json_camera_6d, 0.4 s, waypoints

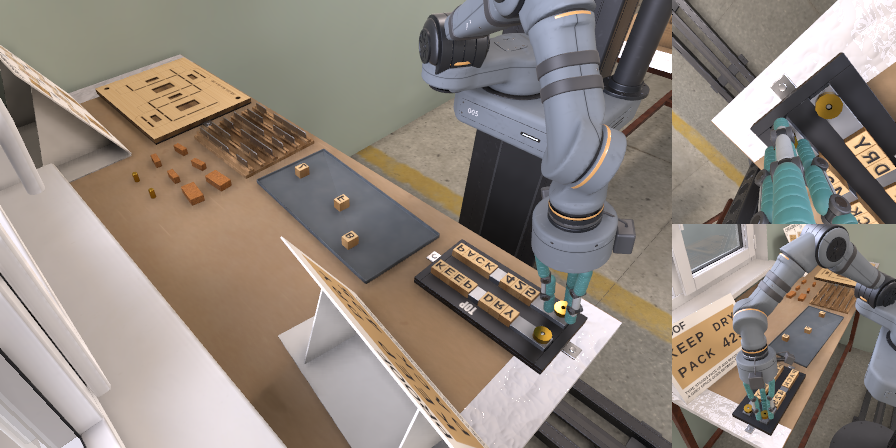R 356 128 759, 24 70 67, -71 60 -37, 24. Base. Camera 1474, -3 -73 -69
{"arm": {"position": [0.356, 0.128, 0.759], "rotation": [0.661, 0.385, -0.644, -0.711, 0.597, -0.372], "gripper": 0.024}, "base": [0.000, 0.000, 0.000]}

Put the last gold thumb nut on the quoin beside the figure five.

{"arm": {"position": [0.359, 0.131, 0.760], "rotation": [0.668, 0.418, -0.615, -0.720, 0.573, -0.392], "gripper": 0.015}, "base": [0.000, 0.000, 0.000]}
